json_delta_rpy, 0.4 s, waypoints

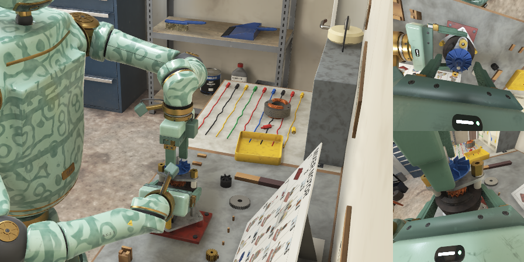R 449 9 107, -4 96 -29, 100 4 -1, 94. L 448 10 181, 0 -1 -100, -2 100 -1, 76. Base. Camera 818 -995 823, -27 84 -46, 95 32 2

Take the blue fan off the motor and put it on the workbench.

{"right": {"position": {"x": -0.1, "y": -0.8, "z": -4.4}, "rotation": {"roll": -0.3, "pitch": 0.0, "yaw": 0.0}, "grip": 0.67}, "left": {"position": {"x": 0.5, "y": 0.1, "z": -3.6}, "rotation": {"roll": 0.1, "pitch": 0.0, "yaw": 0.8}}, "base": {"forward": -0.3, "left": 0.5, "turn_left": 0.0}}
